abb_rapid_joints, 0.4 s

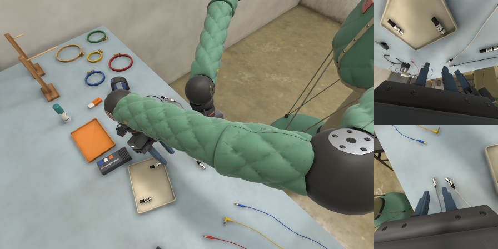R joints 85 -10 -98 77 -73 57 -42, 613 475 855, -27 45 -85, 85 52 0, 32. L joints 105 53 -124 83 103 -109 8, 744 549 900, -58 25 -78, -32 -94 -6, 32. Torso joints 613. Camera 604 818 1527, 13 -53 -84, -98 -19 -3
T_ROB_R: MoveAbsJ [85.1,-9.7,-97.7,76.6,-73.1,56.8,-42.1], vmax, fine, tool0;
T_ROB_R: g_MoveTo 31.6;
T_ROB_L: MoveAbsJ [105.4,53.4,-123.7,83.4,102.9,-109.0,7.8], vmax, fine, tool0;
T_ROB_L: g_MoveTo 32.1;
Set_torso [612.9];

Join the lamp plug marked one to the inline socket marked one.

T_ROB_R: MoveAbsJ [84.2,-12.0,-98.4,75.2,-73.9,56.0,-41.3], vmax, fine, tool0;
T_ROB_R: g_MoveTo 17.6;
